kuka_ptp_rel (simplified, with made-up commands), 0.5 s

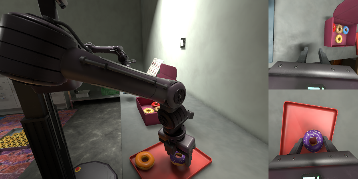R joints 95 69 -119 90 -50 4 -100, 513 -394 37, 22 14 -96, 53 -85 0, 65. L joints 104 84 -107 112 -60 12 -60, 472 308 168, 28 -40 -87, -7 -92 39, 35. Torso joints 732. Base. Camera 306 -732 431, 16 94 -31, 98 -19 -6

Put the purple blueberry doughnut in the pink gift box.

R: PTP_REL {A1 7.53, A2 1.98, A3 4.94, A4 6.39, A5 -11.94, A6 -0.16, A7 3.49}
R: GRIP(63.9)
L: PTP_REL {A1 -0.32, A2 -0.16, A3 -0.24, A4 -0.22, A5 0.46, A6 -0.12, A7 -0.15}
SET_torso({t1 2.6})
